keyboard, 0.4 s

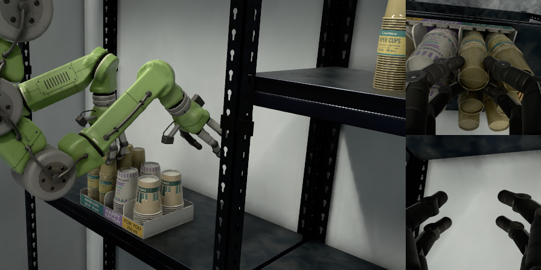R 40 310 1125, 54 69 48, -67 0 75, 60, tips 19 -38 147, 18 38 147, -18 38 147, -18 -38 147. L -238 384 1204, 6 99 9, -77 -1 64, 21, tips 19 19 146, 18 -18 147, -18 -17 146, -18 17 147. Base. Camera 1215, 1 25 97, 100 -5 0

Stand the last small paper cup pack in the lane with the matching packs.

L> r4 z5 thumb 0 4 1 index -1 -6 1 middle 0 -4 1 ring 0 6 1
